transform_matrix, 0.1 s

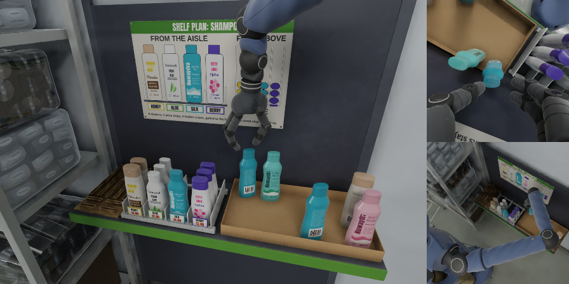R 815 -330 229, 8 5 -100, -46 89 1, 48, tips 0 -36 177, 15 35 178, -15 34 178. Base. Camera 58 -416 605, 87 22 -45, 24 -97 -2
matrix: -0.886 -0.456 0.084 0.815 -0.453 0.890 0.052 -0.330 -0.099 0.008 -0.995 0.229; gripper: 0.048; thumb: 0.000 -0.036 0.177; index: 0.015 0.035 0.178; middle: -0.015 0.034 0.178
base: 0.000 0.000 0.000

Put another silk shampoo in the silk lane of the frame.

matrix: -0.856 -0.507 0.098 0.824 -0.503 0.862 0.058 -0.342 -0.114 0.000 -0.993 0.227; thumb: 0.000 -0.035 0.177; middle: -0.015 0.035 0.178
base: 0.000 0.000 -0.001
